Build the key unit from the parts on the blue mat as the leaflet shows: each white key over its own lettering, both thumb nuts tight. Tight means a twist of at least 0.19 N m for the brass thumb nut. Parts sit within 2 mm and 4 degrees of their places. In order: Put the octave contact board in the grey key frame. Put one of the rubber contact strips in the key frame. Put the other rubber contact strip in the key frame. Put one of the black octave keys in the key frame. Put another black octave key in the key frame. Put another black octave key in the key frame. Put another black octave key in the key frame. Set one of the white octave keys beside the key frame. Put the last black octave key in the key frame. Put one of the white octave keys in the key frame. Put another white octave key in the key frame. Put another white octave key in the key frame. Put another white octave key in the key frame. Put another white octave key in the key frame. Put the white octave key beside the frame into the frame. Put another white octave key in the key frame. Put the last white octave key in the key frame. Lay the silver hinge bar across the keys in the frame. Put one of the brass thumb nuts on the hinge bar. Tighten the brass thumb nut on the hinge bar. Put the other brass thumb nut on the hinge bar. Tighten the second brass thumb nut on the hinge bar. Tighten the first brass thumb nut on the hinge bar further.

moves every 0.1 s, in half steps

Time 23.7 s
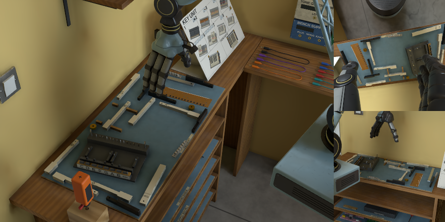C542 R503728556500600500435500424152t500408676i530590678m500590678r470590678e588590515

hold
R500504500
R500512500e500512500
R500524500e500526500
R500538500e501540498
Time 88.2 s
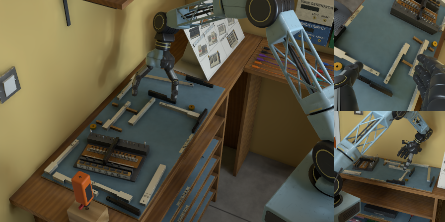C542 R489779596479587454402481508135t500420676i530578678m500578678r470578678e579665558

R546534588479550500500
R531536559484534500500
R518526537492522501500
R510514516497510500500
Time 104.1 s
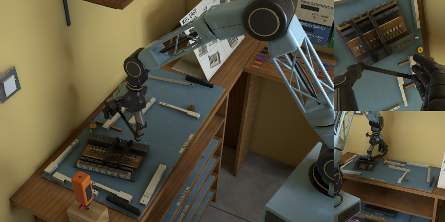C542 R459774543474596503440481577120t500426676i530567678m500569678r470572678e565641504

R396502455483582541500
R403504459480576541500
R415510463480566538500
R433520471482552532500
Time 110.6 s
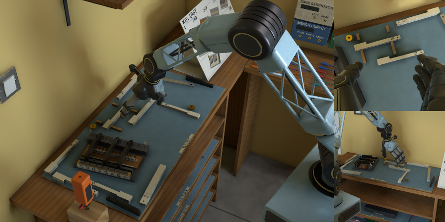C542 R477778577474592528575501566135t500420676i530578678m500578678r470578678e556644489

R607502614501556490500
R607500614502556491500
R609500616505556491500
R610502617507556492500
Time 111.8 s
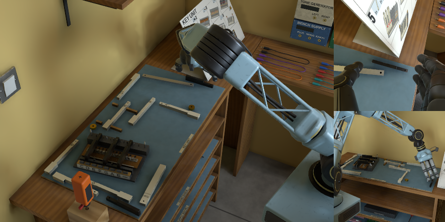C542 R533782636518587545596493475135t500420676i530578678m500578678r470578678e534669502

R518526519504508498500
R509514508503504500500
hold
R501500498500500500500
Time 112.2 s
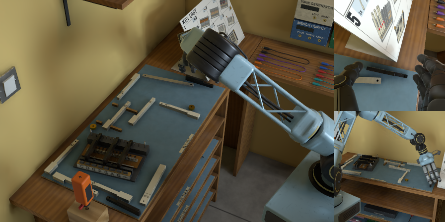C542 R536786639520586546595494470135t500420676i530578678m500578678r470578678e532673504

hold
hold
R497506500
R494510500500500497500
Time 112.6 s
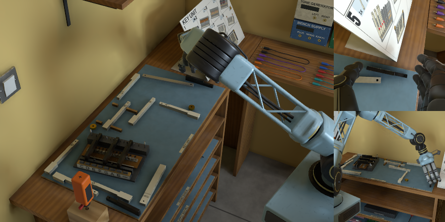C542 R536786638520586546595494471135t500420676i530578678m500578678r470578678e532673504

R492518501
R493522499500500497500
R497520500
R500516500
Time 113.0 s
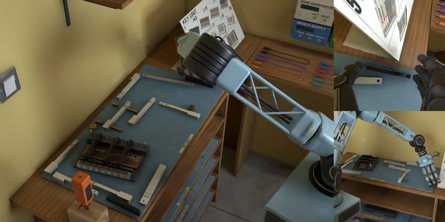C542 R535790638522586546595492471135t500420676i530578678m500578678r470578678e530677504

hold
hold
hold
Rt500504500i500497500m500497500r500497500
Rt500506500i500496500m500496500r500495500
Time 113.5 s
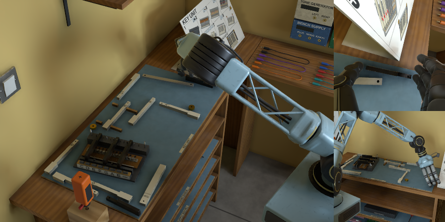C542 R535791638522586546595492471133t500421676i530577678m500577678r470577678e529677505

Ri500496500m500496500r500495500
Ri500496500m500496500r500495500
Ri500496500m500496500r500496500
Rt500501500i500496500m500496500
Rt500502500
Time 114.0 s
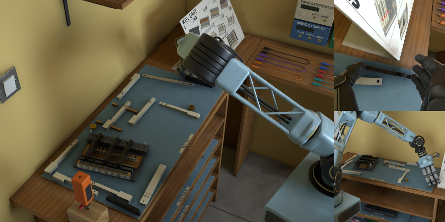C542 R535791638522586546595492471123t500426676i530571678m500572678r470571678e529677505

Rt500500501i500499500m500499500
Rt500502500r500498500
hold
Rt500504500i500498500m500498500r500496500
Ri500497500m500497500
Rt500503500r500495500
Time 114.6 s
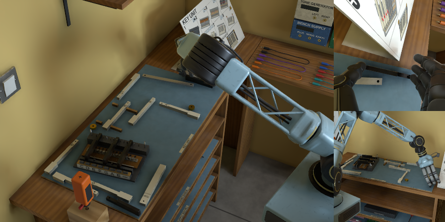C542 R535791638522586546595492471118t500428676i530569678m500569678r470570678e529677505

Rt500504500i500498500m500498500
Rt500503500
Rt500502500
Rt500498500i500502500m500502500r500501501
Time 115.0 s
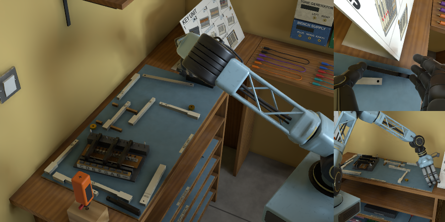C542 R535791638522586546595491471114t500430676i530567678m500567678r470568677e529677505

Rt500493500i500507500m500507500r500506501
Rt500490500i500510500m500510500r500507501
Ri500509500m500509500r500509500
Rr500508500
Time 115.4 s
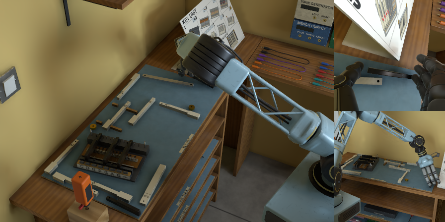C542 R535791638522586546595491471133t500421676i530577678m500577678r470576678e529677505

Rr500506500
Rr500502500
Rr500499500
Rr500498500
hold
R500492500
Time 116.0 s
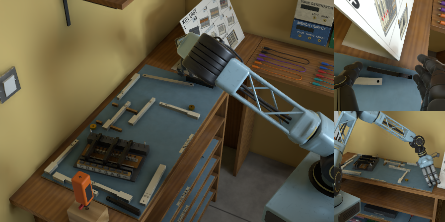C542 R535791638522586546595492471135t500419676i530578678m500578678r470578678e529677505

R500484500
R500474500
R500468500
R500470500
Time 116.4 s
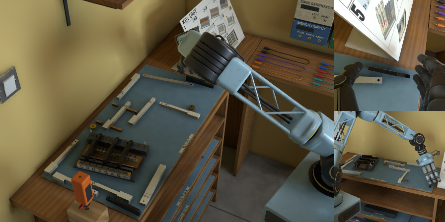C542 R535786638522586546595492471135t500419676i530578678m500578678r470578678e531675503

R500478500
hold
R499496502
hold
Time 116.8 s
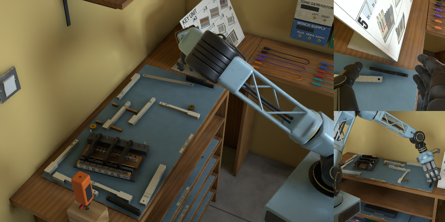C542 R535784638521586546595492471135t500419676i530578678m500578678r470578678e531674503

hold
R501500498
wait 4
R504504498
R507512495500500503500
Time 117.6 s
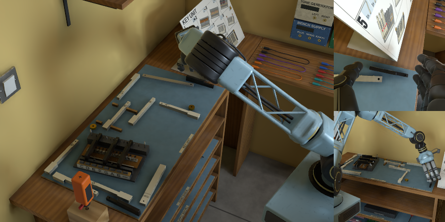C542 R535784638522586546595492471135t500419676i530578678m500578678r470578678e531673503

R508522494
R508528497500502503500
R505534497
R503534500
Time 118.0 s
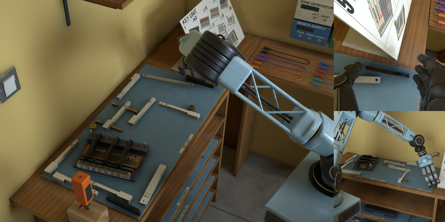C542 R536790637521587546595493470135t500419676i530578678m500578678r470578678e531674504

R500526500
R500518500
hold
hold
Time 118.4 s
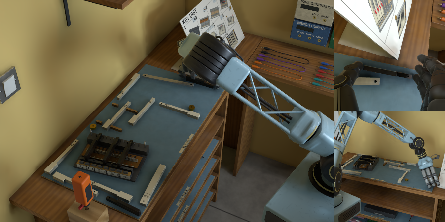C542 R536793637521586546595493470135t500419676i530578678m500578678r470578678e530676505

hold
hold
hold
R499500502
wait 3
Rt500503500i500497500m500497500r500497500
Rt500505500i500496500m500496500r500495500
